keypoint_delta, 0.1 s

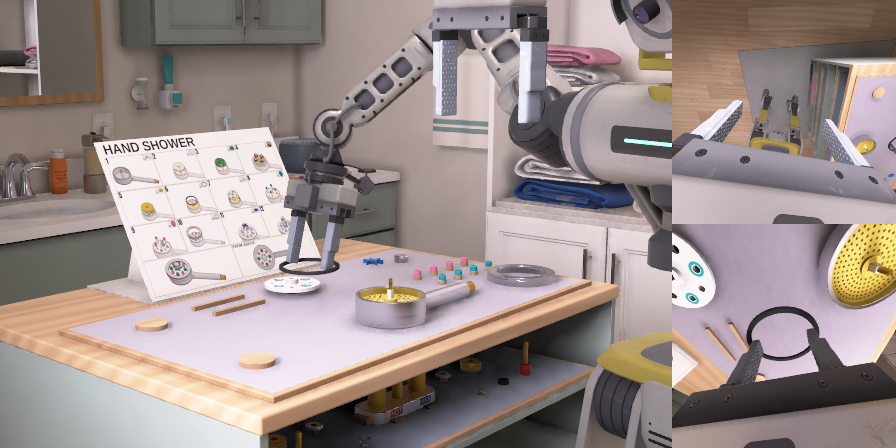R -42 343 1604, -18 96 -19, 76 1 -65, 62. L 144 65 999, 0 100 0, -54 0 84, 110. Base. Camera 442, 0 18 98, 100 0 0

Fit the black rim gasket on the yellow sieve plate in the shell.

R546500485497500499510499498 L500500500500500500500500500 B500500500
